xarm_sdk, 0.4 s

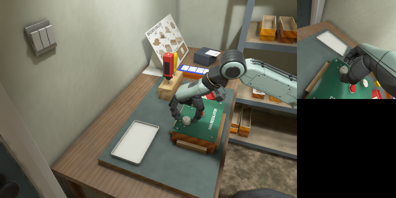R 227 472 123, 0 -1 -100, 50 87 0, 49, tips 19 22 149, 31 90 150, 8 91 150, -13 48 80. Base. Camera -341 648 649, 80 -5 -60, -10 -99 -6
arm.set_servo_cartesian([226.7, 472.4, 122.8, -179.7, 0.4, 149.9])
arm.set_gripper_position(364)
arm.move_thumb(19.5, 22.1, 148.8)
arm.move_index(30.5, 90.4, 149.9)
arm.move_middle(8.2, 90.7, 149.8)
arm.move_ring(-13.1, 48.4, 79.9)
base.move(0.0, 0.0, 0.0)

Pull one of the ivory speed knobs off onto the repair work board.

arm.set_servo_cartesian([226.7, 472.4, 118.7, -180.0, 0.2, 149.9])
arm.set_gripper_position(366)
arm.move_thumb(19.6, 21.9, 148.8)
arm.move_ring(-13.1, 48.4, 80.0)
base.move(0.2, 0.0, 0.0)
